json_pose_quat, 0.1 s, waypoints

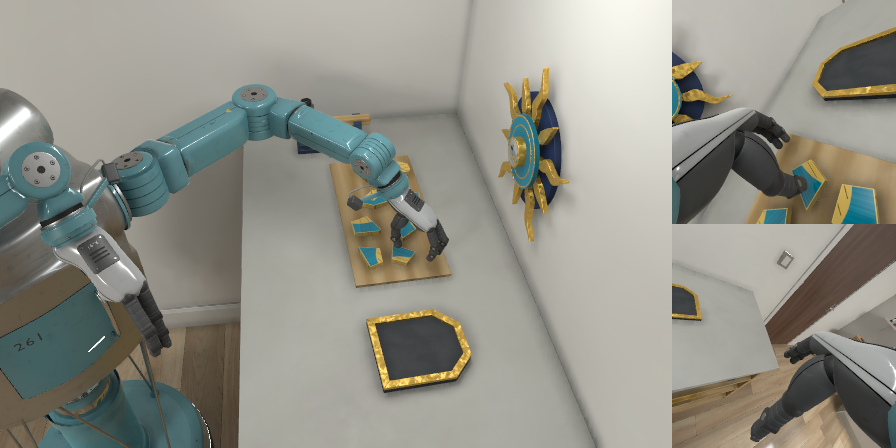R 404 66 319, 0 0 -100, 100 0 0, 96, tips 15 -12 123, 21 106 124, 4 106 125. L 440 625 50, 0 0 -100, -94 -35 0, 56, tips 15 -11 124, 24 -82 126, 6 -82 125. Camera 947 -83 966, -52 49 -70, 71 71 -2
{"right": {"position": [0.404, 0.066, 0.319], "rotation": [0.000, -0.707, -0.707, 0.000], "gripper": 0.096, "thumb": [0.015, -0.012, 0.123], "index": [0.021, 0.106, 0.124], "middle": [0.004, 0.106, 0.125]}, "left": {"position": [0.440, 0.625, 0.050], "rotation": [0.000, -0.821, 0.572, 0.002], "gripper": 0.056, "thumb": [0.015, -0.011, 0.124], "index": [0.024, -0.082, 0.126], "middle": [0.006, -0.082, 0.125]}}

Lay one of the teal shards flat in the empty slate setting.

{"right": {"position": [0.404, 0.065, 0.319]}, "left": {"position": [0.437, 0.625, 0.050], "rotation": [0.000, -0.770, 0.638, 0.002], "gripper": 0.048, "thumb": [0.015, -0.013, 0.124], "index": [0.024, -0.080, 0.126], "middle": [0.006, -0.080, 0.125]}}
